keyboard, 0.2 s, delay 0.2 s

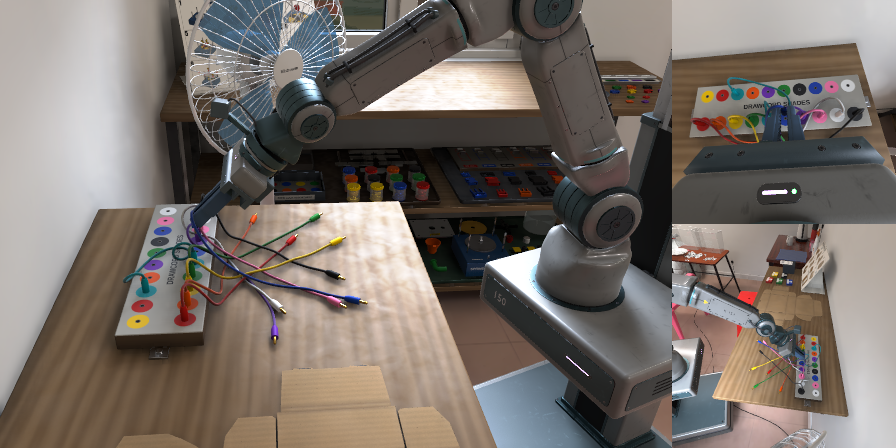R -190 457 809, -70 71 -7, -11 0 99, 9. Camera 545, 1 50 87, 100 -2 0

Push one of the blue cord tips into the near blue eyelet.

> f8 x9
